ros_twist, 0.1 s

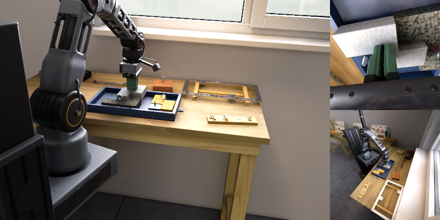R 491 34 73, 0 1 -100, -96 -29 0, 4. Base. Camera -496 -576 497, 83 39 -41, 44 -90 4

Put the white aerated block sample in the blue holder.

twist: {linear: {x: -0.004, y: 0.001, z: -0.020}, angular: {x: 0.00, y: 0.00, z: 0.00}}
gripper: {position: 0.000}
cmd_vel: {linear: {x: 0.000, y: 0.000}, angular: {z: 0.00}}
